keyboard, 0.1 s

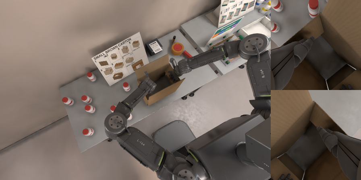R 144 855 367, -74 61 -27, 48 77 41, 23, tips 47 87 63, 23 120 81, 2 126 89, -15 121 83, -33 103 72. L 71 855 328, 65 61 46, 61 -77 17, 22, tips 46 -87 63, 23 -120 81, 4 -124 91, -15 -119 84, -34 -103 71. Base. Camera 1061, -7 95 32, 100 8 0

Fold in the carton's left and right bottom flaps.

R> d1 f1 w1 i1 l1 z2 L> f1 q1 j1 z2 index 0 1 2
